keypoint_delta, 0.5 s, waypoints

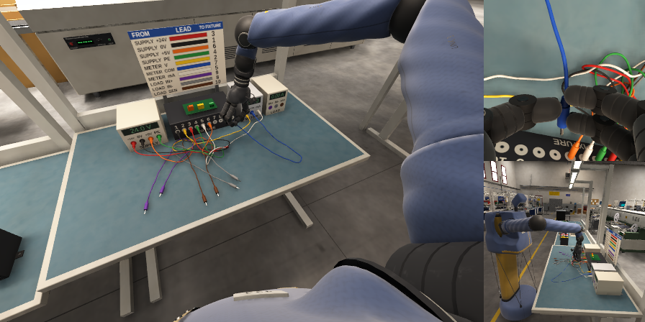R -36 520 695, -19 98 -11, -71 -21 -67, 3, tips 0 -14 159, 15 9 160, -15 13 161. Base. Head -15 48. Camera 639, 0 75 67, 100 0 0

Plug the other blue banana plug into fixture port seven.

R436560522484497505484497521t500517488i500487491m500483490 B500500500
